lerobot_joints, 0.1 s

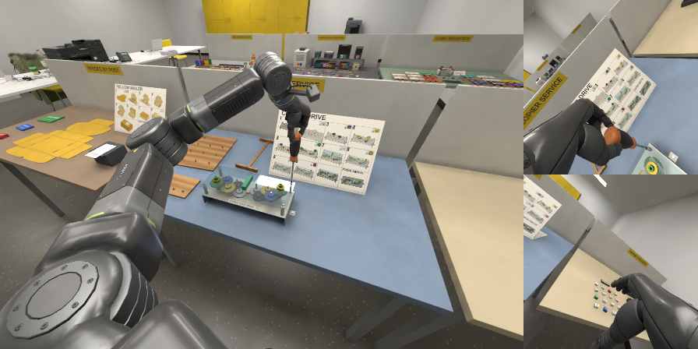R joints -31 63 46 131 58 -52 22, 405 -411 223, 42 2 -91, 91 5 42, 96, tips 15 -12 123, 21 106 124, 4 106 125, -13 107 122, -28 104 102. L joints 90 52 -65 88 71 -80 25, 576 298 290, -1 1 -100, -99 14 1, 12, tips 16 -26 124, 16 -60 125, 7 -45 62, -11 -43 56, -22 -42 51. Torso joints 291. Base. Head 37 38. Camera 79 52 592, 60 47 -64, 60 -80 -2
{"right_j1.pos": -31.1, "right_j2.pos": 63.3, "right_j3.pos": 45.9, "right_j4.pos": 131.2, "right_j5.pos": 57.6, "right_j6.pos": -52.5, "right_j7.pos": 22.4, "right_grip.pos": 100, "right_thumb_x.pos": 15.0, "right_thumb_y.pos": -12.1, "right_thumb_z.pos": 123.1, "right_index_x.pos": 21.1, "right_index_y.pos": 105.7, "right_index_z.pos": 124.2, "right_middle_x.pos": 4.0, "right_middle_y.pos": 106.3, "right_middle_z.pos": 125.3, "right_ring_x.pos": -12.5, "right_ring_y.pos": 106.7, "right_ring_z.pos": 121.6, "right_little_x.pos": -28.2, "right_little_y.pos": 104.4, "right_little_z.pos": 102.2, "left_j1.pos": 90.0, "left_j2.pos": 51.8, "left_j3.pos": -65.2, "left_j4.pos": 87.9, "left_j5.pos": 71.0, "left_j6.pos": -80.5, "left_j7.pos": 25.3, "left_grip.pos": 13, "left_thumb_x.pos": 15.8, "left_thumb_y.pos": -25.5, "left_thumb_z.pos": 124.5, "left_index_x.pos": 16.3, "left_index_y.pos": -60.4, "left_index_z.pos": 124.9, "left_middle_x.pos": 6.8, "left_middle_y.pos": -44.9, "left_middle_z.pos": 62.3, "left_ring_x.pos": -10.6, "left_ring_y.pos": -43.0, "left_ring_z.pos": 55.7, "left_little_x.pos": -22.4, "left_little_y.pos": -42.2, "left_little_z.pos": 50.8, "t1.pos": 290.8, "forward.pos": 0.0, "left.pos": 0.0, "turn_left.pos": 0.0, "pan.pos": 37.0, "tilt.pos": 37.9}

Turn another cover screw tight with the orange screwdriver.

{"right_j1.pos": -31.1, "right_j2.pos": 63.4, "right_j3.pos": 45.9, "right_j4.pos": 131.2, "right_j5.pos": 57.6, "right_j6.pos": -52.5, "right_j7.pos": 22.5, "right_grip.pos": 100, "right_thumb_x.pos": 14.9, "right_thumb_y.pos": -12.0, "right_thumb_z.pos": 123.1, "right_index_x.pos": 21.1, "right_index_y.pos": 105.6, "right_index_z.pos": 124.3, "right_middle_x.pos": 3.9, "right_middle_y.pos": 106.3, "right_middle_z.pos": 125.3, "right_ring_x.pos": -12.6, "right_ring_y.pos": 106.7, "right_ring_z.pos": 121.6, "right_little_x.pos": -28.2, "right_little_y.pos": 104.3, "right_little_z.pos": 102.2, "left_j1.pos": 87.6, "left_j2.pos": 50.3, "left_j3.pos": -60.4, "left_j4.pos": 77.9, "left_j5.pos": 88.2, "left_j6.pos": -78.5, "left_j7.pos": -11.4, "left_grip.pos": 0, "left_thumb_x.pos": 17.4, "left_thumb_y.pos": -35.2, "left_thumb_z.pos": 122.4, "left_index_x.pos": 17.4, "left_index_y.pos": -51.8, "left_index_z.pos": 122.4, "left_middle_x.pos": 6.8, "left_middle_y.pos": -45.0, "left_middle_z.pos": 62.3, "left_ring_x.pos": -10.8, "left_ring_y.pos": -43.1, "left_ring_z.pos": 55.4, "left_little_x.pos": -22.0, "left_little_y.pos": -42.2, "left_little_z.pos": 50.9, "t1.pos": 290.7, "forward.pos": 0.1, "left.pos": 0.0, "turn_left.pos": 0.0, "pan.pos": 36.9, "tilt.pos": 38.0}
